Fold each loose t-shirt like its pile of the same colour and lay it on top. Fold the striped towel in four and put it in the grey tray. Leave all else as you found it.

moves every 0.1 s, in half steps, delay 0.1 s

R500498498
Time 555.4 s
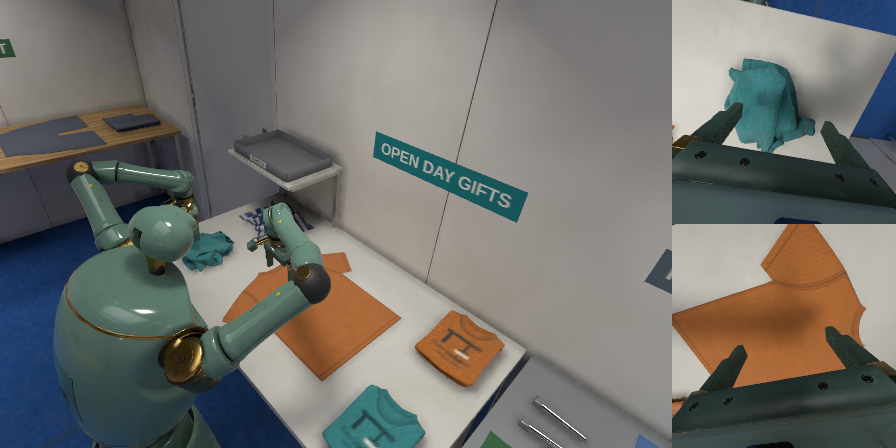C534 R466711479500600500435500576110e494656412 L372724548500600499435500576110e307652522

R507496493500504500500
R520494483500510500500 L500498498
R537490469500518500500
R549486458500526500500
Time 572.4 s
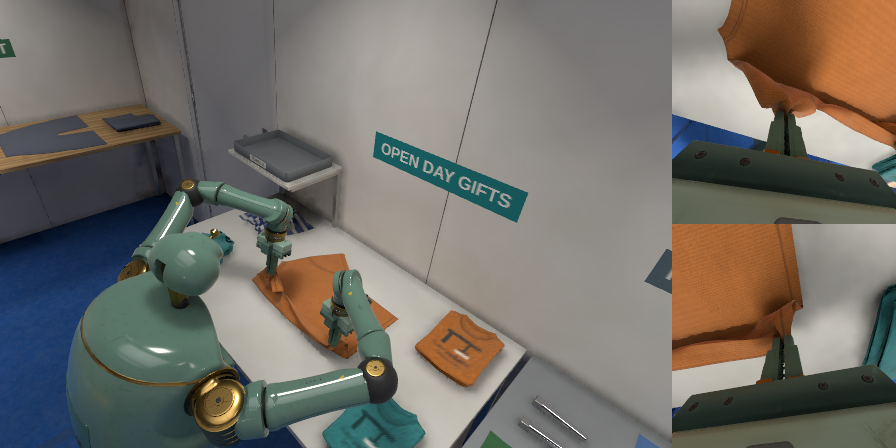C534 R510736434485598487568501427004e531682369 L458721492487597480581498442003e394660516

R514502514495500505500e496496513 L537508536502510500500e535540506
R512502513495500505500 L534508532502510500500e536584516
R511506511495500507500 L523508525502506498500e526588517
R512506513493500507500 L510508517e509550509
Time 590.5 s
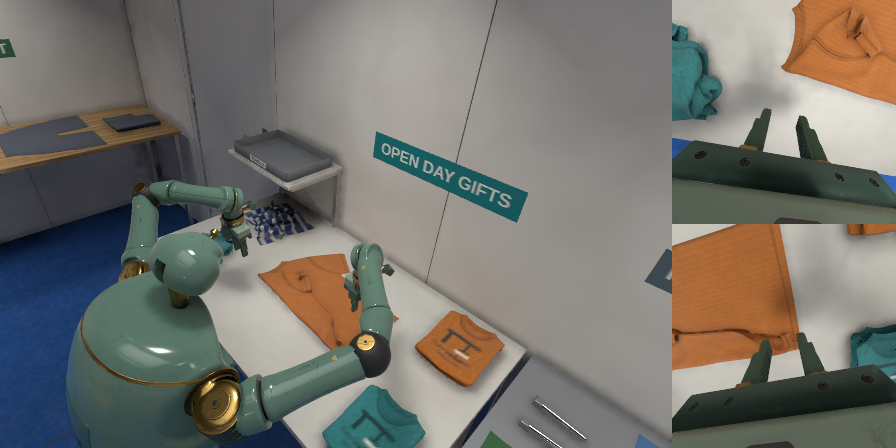C534 R529720449500600500569500427036e527671377 L430713507506600507569500428036e356666518

L471492526500486498500e464500488
L469494526500482498500e462500487
L465496526500482498500e462504487
R500500498 L463496527498482496500e460508485
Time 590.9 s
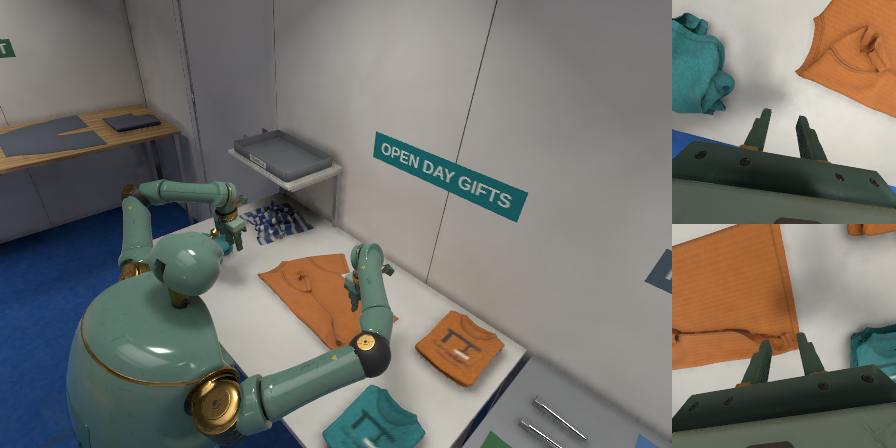C534 R529720449500600500569500427036e527671377 L424712513508599507577499436036e349666516

L463498525495480495500e460514485
L463502523495480493500e460522485
L464506519493480493500e458526485
L468510516491482491500e462532487
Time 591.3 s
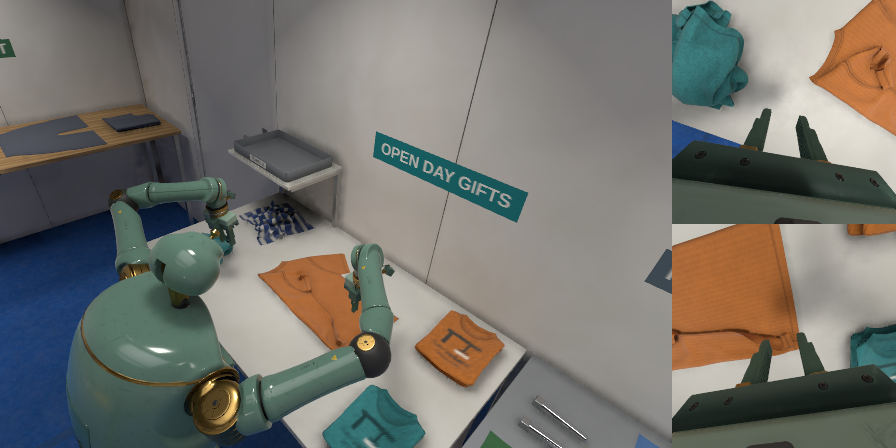C534 R529720449500600500569500427036e527671377 L416712519512599505585493448036e339670512

L473514511489484491500e464536488
L481518506487486490500e473540491
L488518501485490490500e479548496
Re500498500 L496520497482492488500e488552499
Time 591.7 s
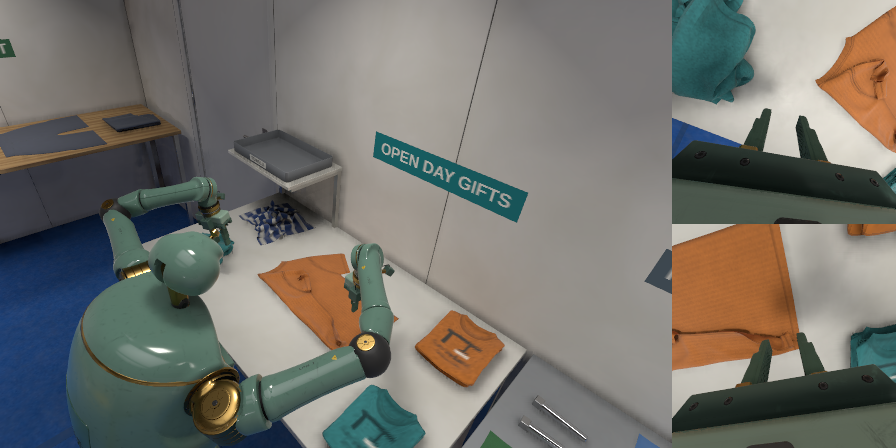C534 R529720449500600500569500427036e527671377 L411715521519598497590481460036e332678510

L507524491482496488500e496552502
L518522486484500488500e503550506
L526522481485502490500
L535518476485506490500
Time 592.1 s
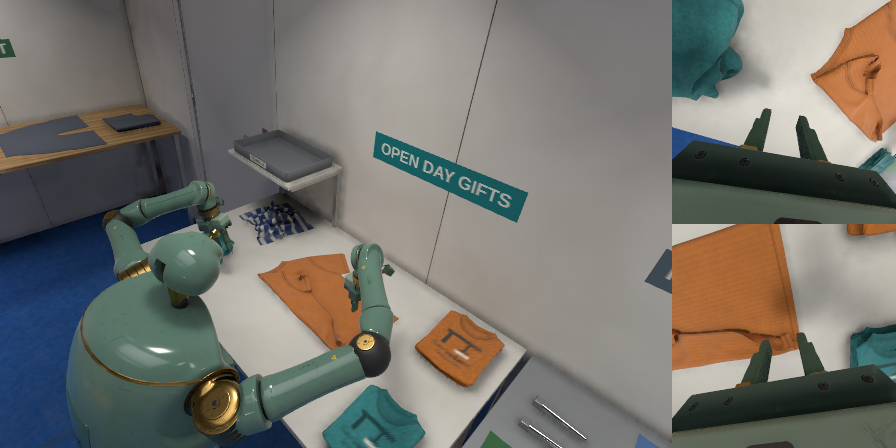C534 R529720449500600500569500427036e526671377 L413720519528595485588468465036e331690511

L543514471487510492500
L548508468489514491500
L554504465491518493500
L556500463493520495500
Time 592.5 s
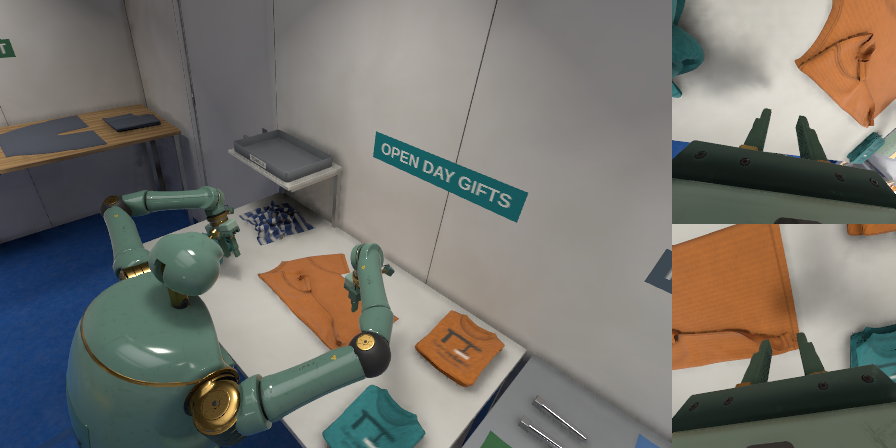C534 R529720449500600500569500427036e526671377 L422723513532591474583460461036e333675510

L555498459496520497500
L551494457500520498500
L549490458504522501500
L543488460506522503500
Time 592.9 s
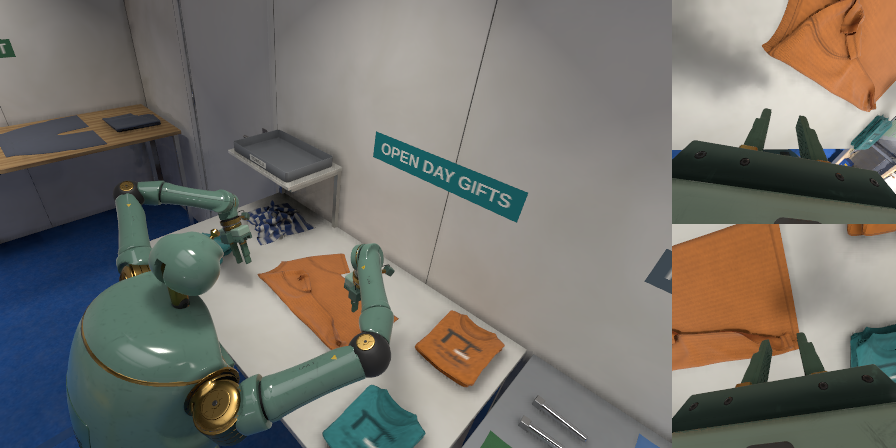C534 R529720449500600500569500427036e526671377 L434723505528591469577459450036e345663512

L540488463509520505500
L534490468511518507500
L529490472513516508500
L521490477515516508500
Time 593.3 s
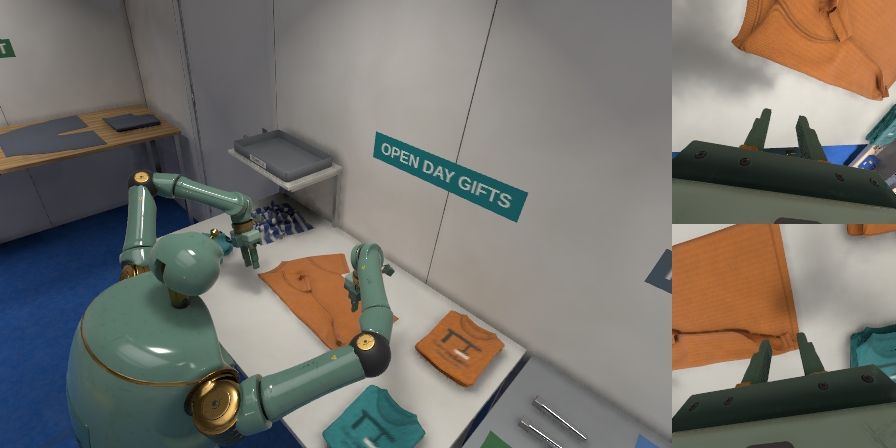C534 R529720449500600500569500427036e526671377 L442721498519594472570467437036e359652512

L516488484517512508500
L513488488517510510500
L509490493517508510500
L506490497517506508500
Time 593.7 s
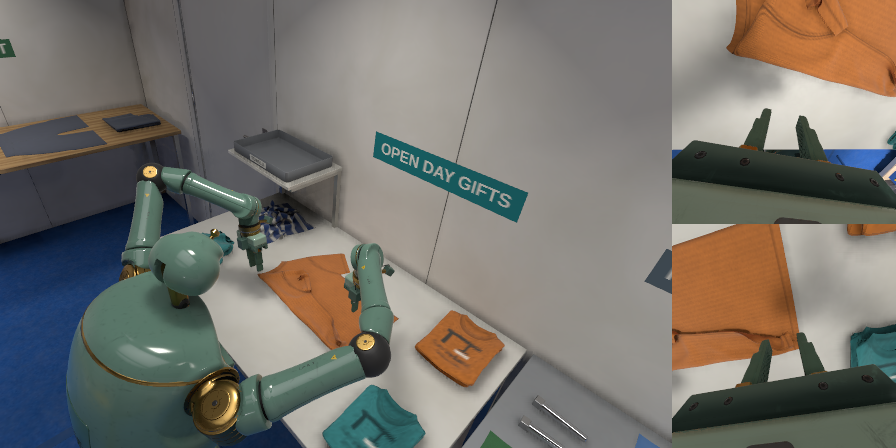C534 R529720449500600500569500427036e526671377 L445719495510598483566480428036e369644508

L502490502515504508500
L500490502515502506500
L500492504513502506500e513504504
L499494504511502507500
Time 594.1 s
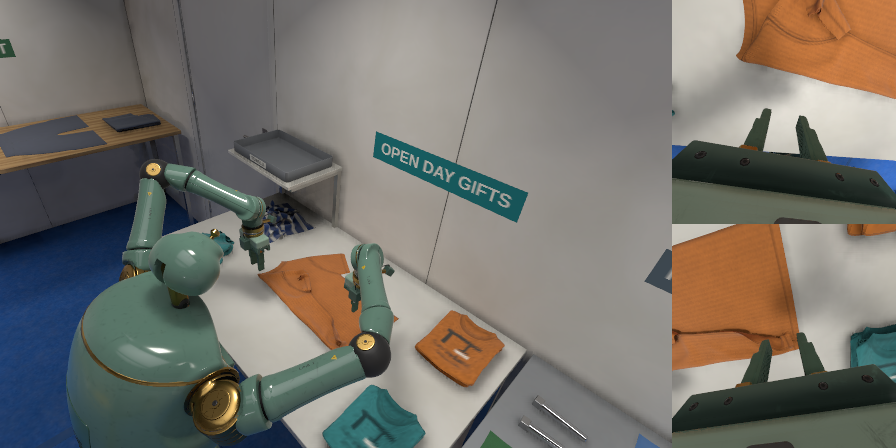C534 R529720449500600500569500427036e526671377 L446717495504600494565493424036e374639504

L499494506509500505500
L498494502508500503500
L498496500
L498498500502500502500
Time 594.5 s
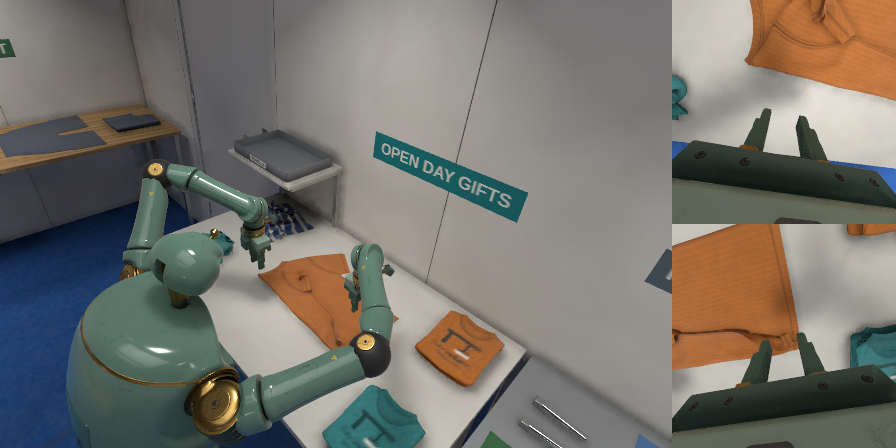C534 R529720449500600500569500427036e526671377 L446716496501600500564500424036e376639504

hold
hold
hold
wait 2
L498500496
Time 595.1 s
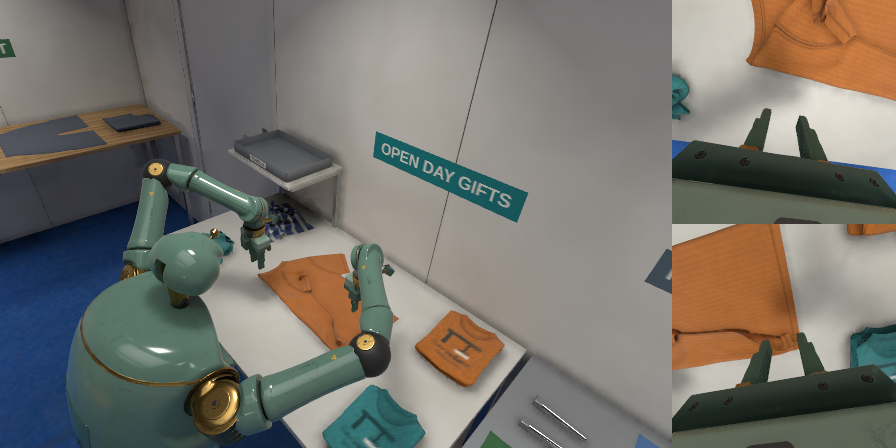C534 R529720449500600500569500427036e526671377 L446716496500600501565500424036e377638504

hold
hold
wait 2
L496498502
L491494509502496498500
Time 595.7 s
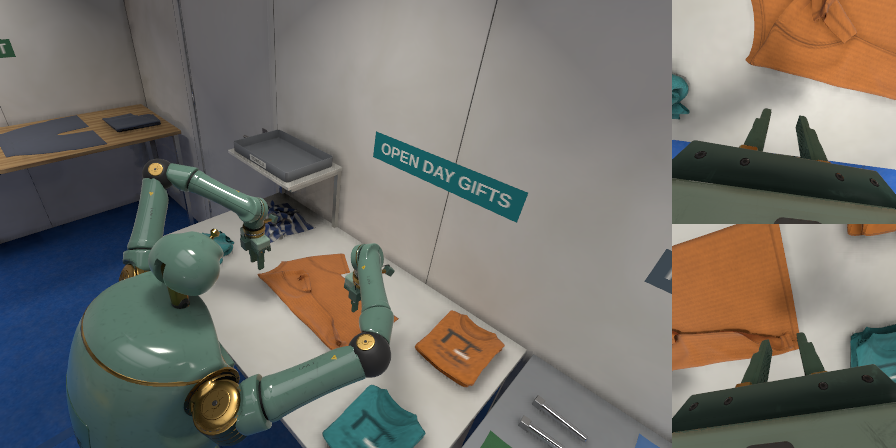C534 R529720449500600500569500427036e526671377 L446716496500600501565500424036e377638504

L486488518504492498500
L479484525504490498500
L470480534506488499500e465492490
L463476541506484497500e456490485
